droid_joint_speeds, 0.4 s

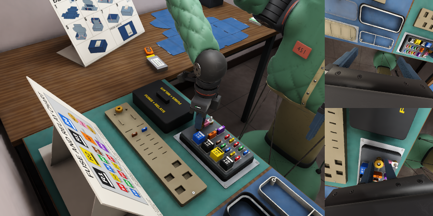R joints 127 30 -129 123 -71 60 141, 612 -71 72, 0 0 -100, -90 -43 0, 29. L joints 116 60 -92 120 -69 101 -118, 615 283 279, 0 0 -100, 0 -100 0, 110. Torso joints 464. Camera 1098 324 686, -47 -57 -68, -79 61 3

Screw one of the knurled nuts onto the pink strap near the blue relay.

[-0.18, 0.11, 0.21, 0.00, -0.12, 0.20, -1.97, 0.65, 0.00, 0.00, 0.00, 0.00, 0.00, 0.00, 0.00, 0.00, 0.003]
